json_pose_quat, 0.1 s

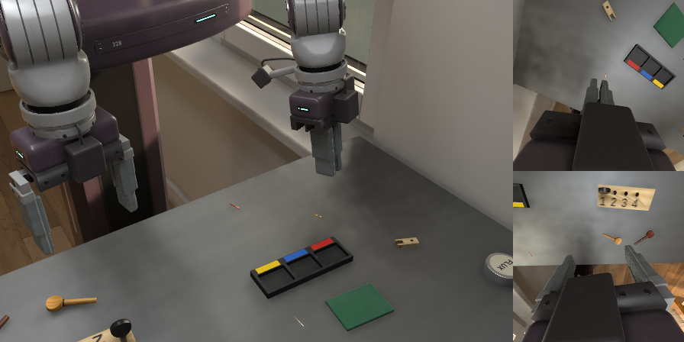R 367 -283 128, 1 0 -100, 0 -100 0, 94. L 447 51 85, 16 4 -99, 17 -99 -1, 7. Camera 830 -456 513, -59 56 -58, 69 73 0
{"right": {"position": [0.367, -0.283, 0.128], "rotation": [0.001, -1.000, 0.000, -0.005], "gripper": 0.094}, "left": {"position": [0.447, 0.051, 0.085], "rotation": [0.013, -0.993, -0.082, -0.084], "gripper": 0.007}}

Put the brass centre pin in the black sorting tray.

{"right": {"position": [0.367, -0.284, 0.128], "rotation": [-0.002, -1.000, 0.000, -0.003]}, "left": {"position": [0.460, 0.035, 0.057], "rotation": [0.014, -0.988, -0.104, -0.114], "gripper": 0.009}}
